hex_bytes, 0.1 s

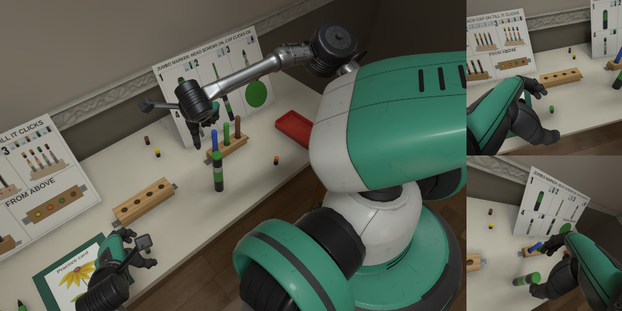R -95 604 602, 1 100 0, 0 0 100, 61, tips 15 8 124, 24 82 126, 6 85 125, -10 40 67, -21 39 60. L -219 704 330, 32 86 39, 72 4 -69, 70, tips 15 -4 124, 24 -89 126, 6 -89 125, -10 -40 66, -21 -39 60. Base. Camera 1663, -1 75 66, 100 1 0

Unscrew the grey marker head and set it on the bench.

7D78118348067FDA2D7068008008008017E28008008008008008008008008008008F27B78D783C9927CB5E7800800800800800800800800800800800800800800800800800800
